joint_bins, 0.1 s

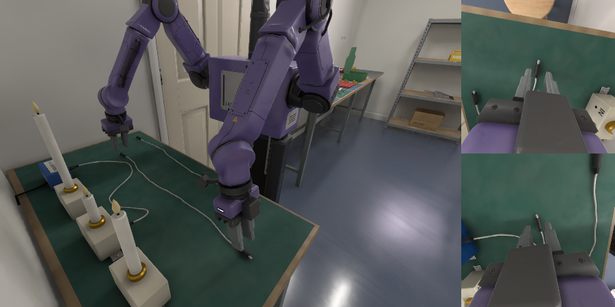R joints 148 0 -14 118 -4 -33 100, 428 -375 53, -1 -22 -97, -100 5 0, 28. L joints 142 -4 3 107 -9 -42 116, 492 261 52, 3 22 -98, 99 -10 0, 28. Torso joints 685. Base. Camera 773 421 456, -70 -51 -49, -60 80 3

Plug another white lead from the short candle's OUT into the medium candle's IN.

128 128 128 128 128 128 128 76 128 128 128 128 128 128 128 76 128 128 128 128
